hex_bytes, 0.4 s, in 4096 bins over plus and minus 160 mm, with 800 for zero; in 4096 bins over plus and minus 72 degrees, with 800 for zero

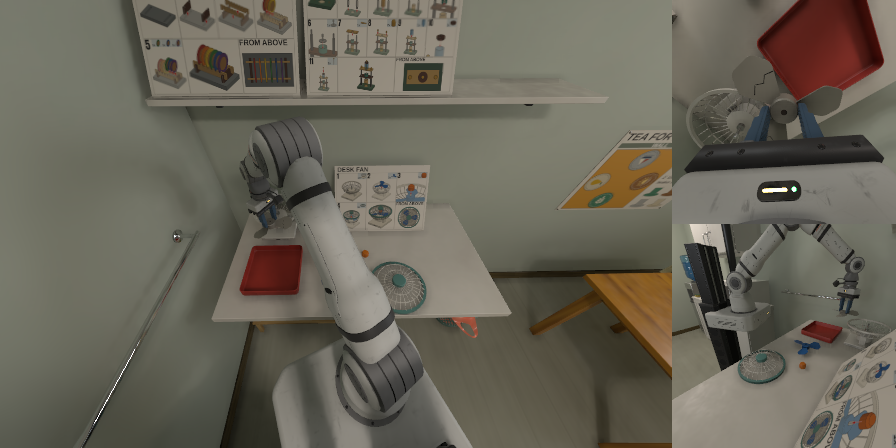R -255 606 609, 0 100 0, -51 0 -86, 40. Base. Head -24 46. Camera 789, 0 72 70, 100 0 0

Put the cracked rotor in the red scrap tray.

A40B569F08077F97CAB92800800800800800
